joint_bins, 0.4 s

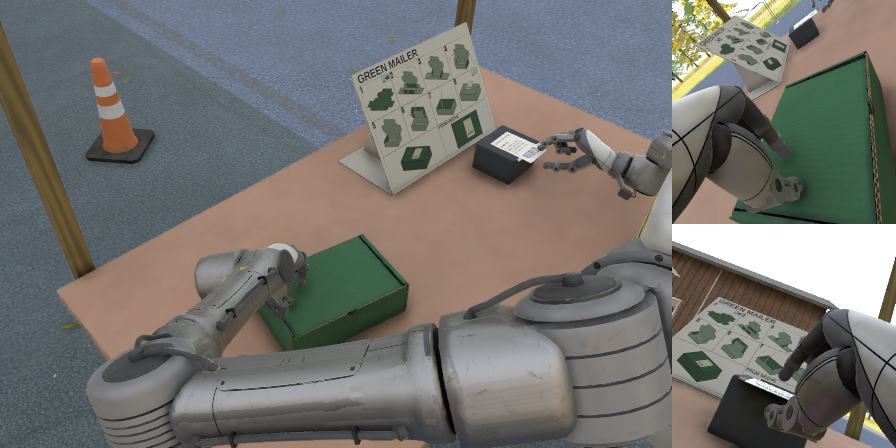R joints 4 40 29 47 136 -66 -99, 539 -626 82, 79 34 -52, 54 2 84, 16, tips 15 28 134, 17 74 135, 7 47 80, -11 43 71. L joints 54 51 -79 98 92 -21 -30, 614 104 98, 7 -22 -97, -30 93 -23, 11, tips 15 -32 134, 17 -70 136, 7 -47 81, -11 -43 72. Torso joints 841. Base. Camera 24 559 938, 54 -51 -67, -69 -73 0

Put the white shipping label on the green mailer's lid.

141 129 129 111 122 123 124 24 128 132 128 128 126 128 128 128 128 128 128 128 128 128 128 128 128 128 128 46 128 130 128 128 128 128 128 128 128 128 128 128 128 128 128 128
